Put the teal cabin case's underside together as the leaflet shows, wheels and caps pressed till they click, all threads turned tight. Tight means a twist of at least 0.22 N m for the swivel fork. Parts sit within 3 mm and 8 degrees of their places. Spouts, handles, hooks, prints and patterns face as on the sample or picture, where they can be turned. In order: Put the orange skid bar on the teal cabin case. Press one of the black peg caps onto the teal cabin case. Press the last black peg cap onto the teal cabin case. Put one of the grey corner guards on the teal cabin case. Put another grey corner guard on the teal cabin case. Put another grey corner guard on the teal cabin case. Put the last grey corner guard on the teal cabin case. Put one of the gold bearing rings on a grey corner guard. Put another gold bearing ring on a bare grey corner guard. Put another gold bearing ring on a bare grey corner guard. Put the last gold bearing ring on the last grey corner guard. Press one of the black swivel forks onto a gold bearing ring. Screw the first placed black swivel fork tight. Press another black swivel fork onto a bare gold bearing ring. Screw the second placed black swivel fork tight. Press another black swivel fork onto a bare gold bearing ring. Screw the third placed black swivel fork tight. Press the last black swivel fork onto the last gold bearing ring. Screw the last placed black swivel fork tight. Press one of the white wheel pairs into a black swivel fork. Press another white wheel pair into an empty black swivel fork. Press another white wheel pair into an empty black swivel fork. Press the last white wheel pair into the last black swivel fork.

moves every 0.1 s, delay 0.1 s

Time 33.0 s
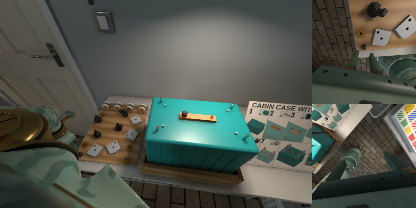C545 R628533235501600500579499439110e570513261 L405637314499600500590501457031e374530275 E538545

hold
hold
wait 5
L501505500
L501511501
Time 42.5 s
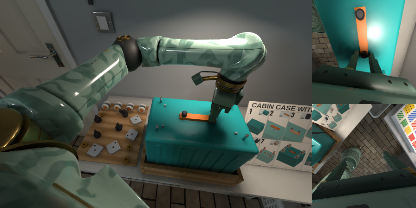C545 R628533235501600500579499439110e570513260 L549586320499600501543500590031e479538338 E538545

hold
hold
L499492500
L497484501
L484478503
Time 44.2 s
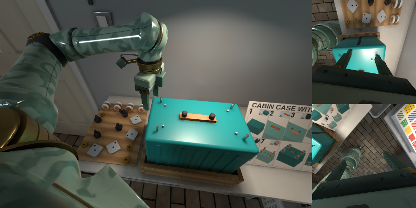C545 R628533235500600500579499439110e570513260 L490582333500600501541500591068e416538335 E538545

L462539510
L471545509500499500500
L477549508
L482551507
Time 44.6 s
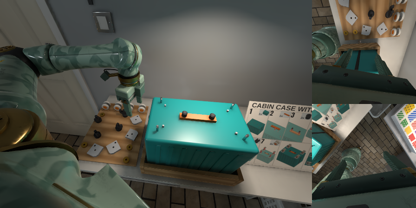C545 R628533235500600500579499439110e570513260 L475599338499600500540500592068e403543327 E538545

L485553507500499500500
L487554507
L488553506
L490548505501499500500
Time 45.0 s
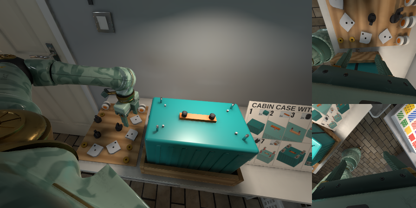C545 R628533235500600500579499439110e570513260 L469621340499600499539501592068e402547325 E538545

L493541504
L496527503
L498515501
L500506500
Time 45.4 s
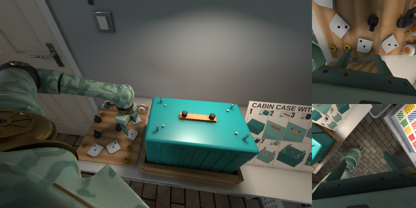C545 R628533235501600500579499439110e570513260 L466636342499600500539500592068e403551326 E538545

hold
hold
L500499500
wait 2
L500504500
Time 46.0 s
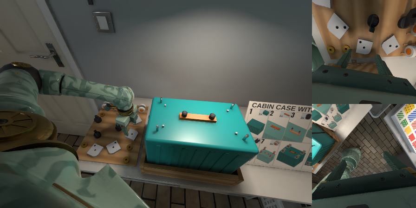C545 R628533235501600499579499439110e570513261 L466638342499600500539500592068e403551326 E538545

L500511500
L500520500
L500526500
L500528500e510510505
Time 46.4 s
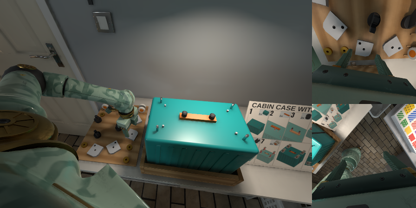C545 R628533235501600500579499439110e570513261 L466644342499600500539500592068e404553327 E538545

L499526500
L500518500
L500510499
L500504499
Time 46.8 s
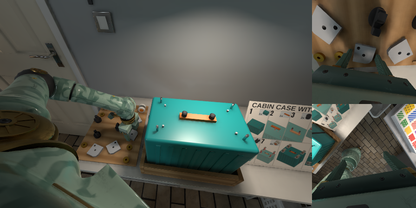C545 R628533235501600500579499439110e570513260 L466653342499600500539500592068e408557328 E538545

hold
hold
L500499500500500500460
L500499500500500500460
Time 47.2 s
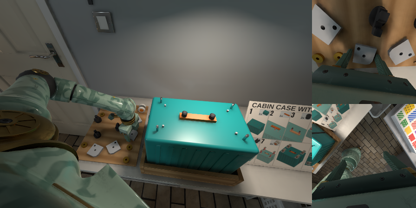C545 R628533235501600500579499439110e570513260 L466654342499600500539500592068e408558328 E538545

L500499500500500500460
L500499500500500500490
L500500500500500500490
L500500500500500500490
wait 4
L500492500
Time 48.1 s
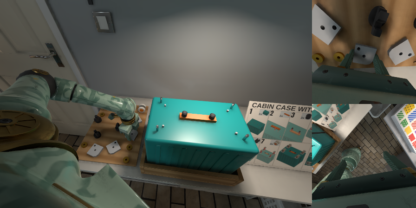C545 R628533235501600500579499439110e570513260 L466654342499600500539501592055e408558328 E538545

L500483500
L501469499500499500500
L504457499500498500500
L507448500500497500500
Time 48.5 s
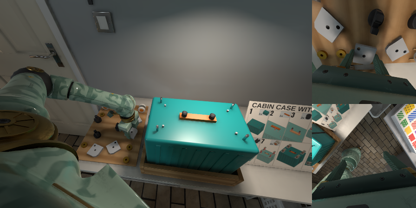C545 R628533235501600499579499439110e570513260 L467645342499600500538500593055e405553327 E538545

L509445500500497500500
L509445500500497500500
L509444500499497500500
L509445500499497501500
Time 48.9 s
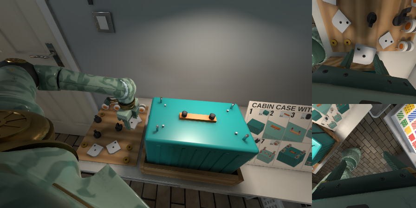C545 R628533235501600499579499439110e570513260 L470622342499600501534499594055e402547326 E538545

L510445500500497501500
L512444500500497500500
L514446499499497500500
L521448498499497500500e521487515
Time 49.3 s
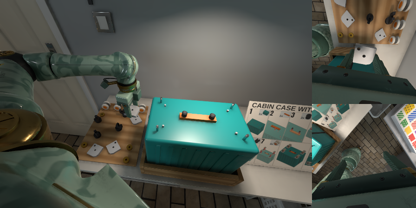C545 R628533235501600499579499439110e570513260 L474602343499600501530499595055e404543327 E538545

L529454498500497500500
L540463497500497500500
L548473495500497500500
L552482495500497500500
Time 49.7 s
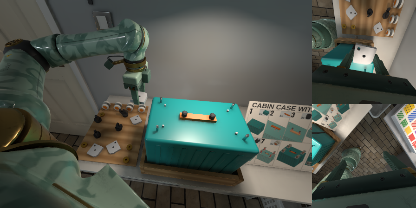C545 R628533235501600499579499439110e570513260 L488582342499600500525500597055e420537337 E538545

L554488495500497500500
L555493494
L556496494500498499500
L556498494500498499500
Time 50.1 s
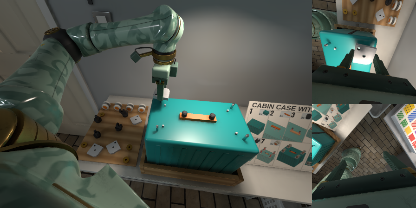C545 R628533235501600499579499439110e570513260 L511577340498600500522500598055e443533343 E538545

L555498495500498499500
L556497495501498499500
L557496495501498499500
L557496494500498499500
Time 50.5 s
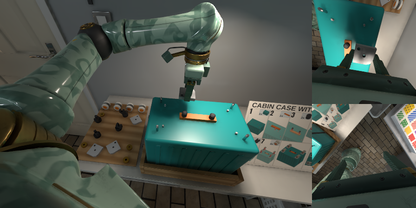C545 R628533235501600499579499439110e570513260 L534576338498600501519500598055e466531341 E538545

L556496495500498499500
L555495495501498499500e554501479
L554495495501498499500
L550497496501498499500
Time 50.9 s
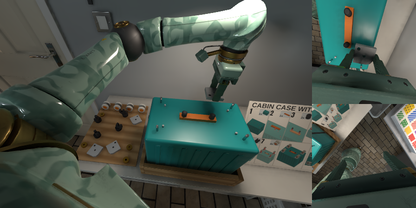C545 R628533235501600499579499439110e570513260 L554574336498600500516500599055e484530336 E538545

L542499497501498498500
L528502498501498498500
L515504499500498499500
hold
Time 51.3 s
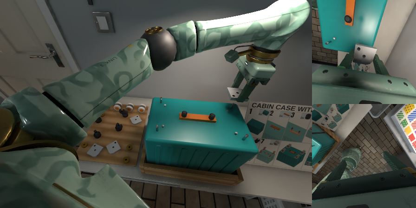C545 R628533236501600499579499439110e570513261 L572574334499600501513499599055e501530325 E538545

hold
hold
hold
hold
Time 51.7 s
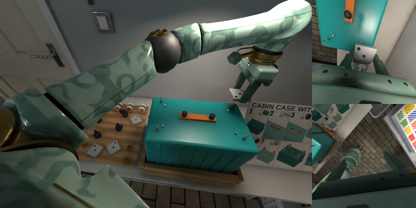C545 R628533236500600500579499439110e570513261 L573575334499600501512499599055e503531323 E538545

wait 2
L500505500
L500512500
L500519499
L500521499
L499517500
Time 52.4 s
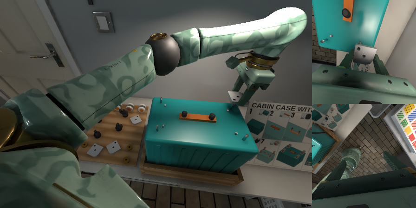C545 R628533236500600500579499439110e570513261 L573579334499600501512499599055e503533324 E538545

L499512500
L499513499
L500516499
L500515500
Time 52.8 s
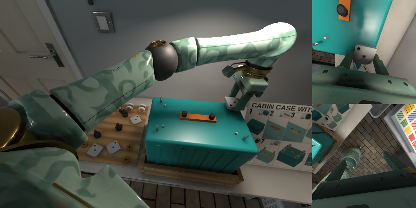C545 R628533236501600500579499439110e570513261 L573586334499600501512499599055e502537325 E538545

L500510500
L499505499
hold
hold
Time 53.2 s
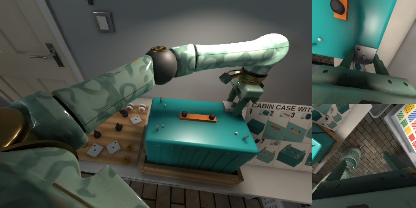C545 R628533236500600499579499439110e570513261 L573591334499600501512499599055e502540325 E538545

hold
L500500500500500500513
hold
hold
hold
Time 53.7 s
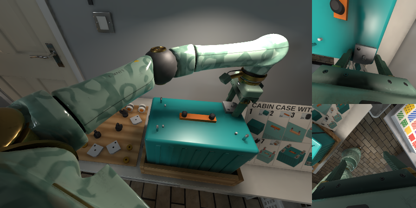C545 R628533236500600499579499439110e570513261 L573591334499600501512500599068e502540325 E538545

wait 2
L499492500
L498483500
L491473503500503500500
L481469506500506500500
